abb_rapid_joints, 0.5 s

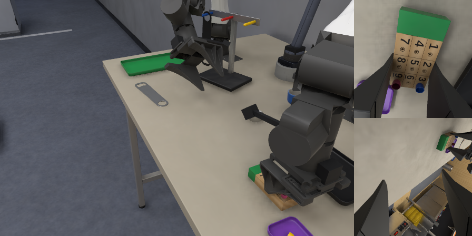R joints 34 13 114 8 58 34, 356 31 90, 20 77 -61, -31 64 70, 75. L joints -14 28 92 59 89 70, 430 349 23, 1 -1 -100, -99 11 -1, 49. Camera 792 603 428, -42 -73 -54, -86 51 -3
T_ROB_R: MoveAbsJ [33.9,13.0,114.1,8.2,58.4,34.3], vmax, fine, tool0;
T_ROB_R: g_MoveTo 74.8;
T_ROB_L: MoveAbsJ [-14.1,27.9,92.4,59.5,89.4,69.6], vmax, fine, tool0;
T_ROB_L: g_MoveTo 49.4;

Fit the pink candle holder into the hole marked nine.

T_ROB_L: MoveAbsJ [-14.2,28.3,91.8,60.0,89.3,69.5], vmax, fine, tool0;
T_ROB_L: g_MoveTo 67.3;
